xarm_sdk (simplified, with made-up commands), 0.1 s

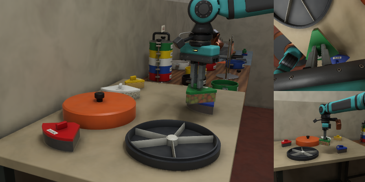R 478 155 137, 1 -1 -100, 97 -24 1, 12. Camera 221 979 354, 48 -83 -28, -87 -50 1
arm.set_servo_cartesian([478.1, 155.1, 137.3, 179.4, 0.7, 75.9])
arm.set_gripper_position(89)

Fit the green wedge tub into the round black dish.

arm.set_servo_cartesian([460.8, 239.0, 126.7, 179.8, 0.3, 67.6])
arm.set_gripper_position(56)
